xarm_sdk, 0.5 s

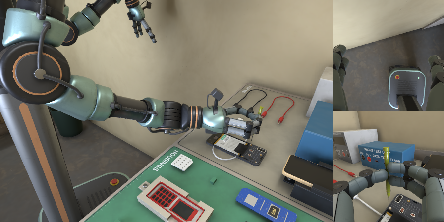R 385 -463 89, 81 -59 -1, -59 -81 0, 0, tips 0 -10 130, 12 6 131, -12 7 131. L 439 242 161, 37 0 -93, 0 -100 0, 126, tips 0 75 145, 12 -74 147, -12 -74 147. Base. Camera -73 -733 398, 47 72 -51, 84 -54 0
right.set_servo_cartesian([384.6, -462.6, 89.5, 178.1, -89.3, -34.0])
right.set_gripper_position(0)
right.move_thumb(0.0, -9.6, 129.7)
right.move_index(11.5, 6.4, 131.0)
right.move_middle(-11.5, 6.8, 131.0)
left.set_servo_cartesian([439.4, 241.6, 161.0, -179.8, -21.8, -0.1])
left.set_gripper_position(850)
left.move_thumb(0.0, 75.1, 145.4)
left.move_index(11.5, -74.1, 146.5)
left.move_middle(-11.5, -74.1, 146.5)
base.move(0.0, 0.0, 0.0)

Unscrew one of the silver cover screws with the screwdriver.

right.set_servo_cartesian([381.7, -463.3, 86.7, 155.5, -88.7, -47.8])
right.move_thumb(0.0, 8.2, 116.6)
right.move_index(11.5, -9.6, 119.1)
right.move_middle(-11.5, -10.3, 117.2)
left.set_servo_cartesian([440.2, 242.5, 160.2, -179.8, -21.8, -0.1])
